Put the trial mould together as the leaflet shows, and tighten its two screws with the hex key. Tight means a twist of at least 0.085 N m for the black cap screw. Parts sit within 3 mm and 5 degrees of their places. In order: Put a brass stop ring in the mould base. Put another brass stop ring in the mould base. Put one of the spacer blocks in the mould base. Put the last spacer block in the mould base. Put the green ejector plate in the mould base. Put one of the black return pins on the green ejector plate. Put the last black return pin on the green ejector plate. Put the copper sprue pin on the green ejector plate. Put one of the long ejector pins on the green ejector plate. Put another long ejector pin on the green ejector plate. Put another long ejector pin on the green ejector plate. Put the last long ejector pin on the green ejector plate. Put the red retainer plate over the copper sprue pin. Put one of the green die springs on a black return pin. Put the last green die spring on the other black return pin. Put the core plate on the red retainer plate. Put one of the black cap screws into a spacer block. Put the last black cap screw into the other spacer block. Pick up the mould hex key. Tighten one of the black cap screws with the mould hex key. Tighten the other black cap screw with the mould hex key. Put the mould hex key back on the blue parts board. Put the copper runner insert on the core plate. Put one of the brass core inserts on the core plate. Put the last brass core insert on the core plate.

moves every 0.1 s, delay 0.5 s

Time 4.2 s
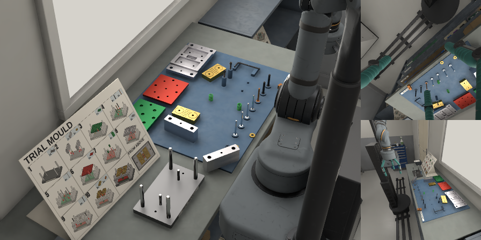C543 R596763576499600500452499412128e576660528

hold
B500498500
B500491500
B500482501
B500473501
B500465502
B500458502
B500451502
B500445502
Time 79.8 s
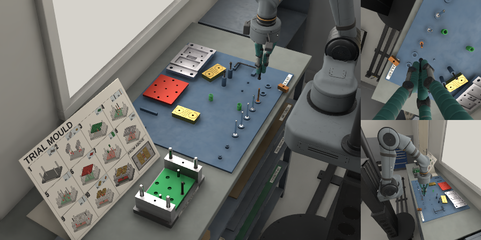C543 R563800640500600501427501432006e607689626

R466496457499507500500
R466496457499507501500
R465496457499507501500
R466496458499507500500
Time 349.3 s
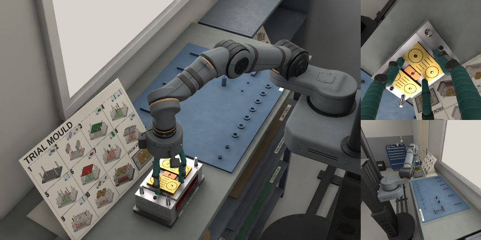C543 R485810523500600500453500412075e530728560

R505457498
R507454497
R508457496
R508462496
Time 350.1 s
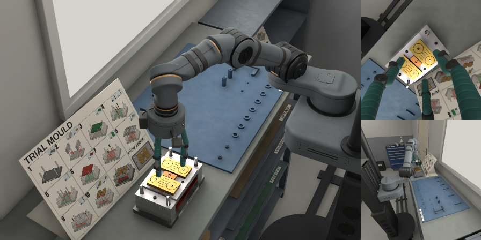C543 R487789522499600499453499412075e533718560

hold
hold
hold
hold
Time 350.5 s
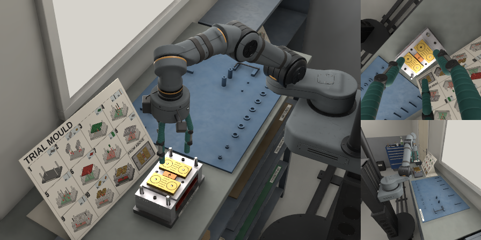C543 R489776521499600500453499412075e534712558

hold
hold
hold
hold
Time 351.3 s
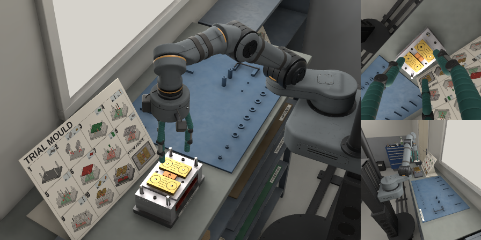C543 R489775521500600500453500412075e534712558

done
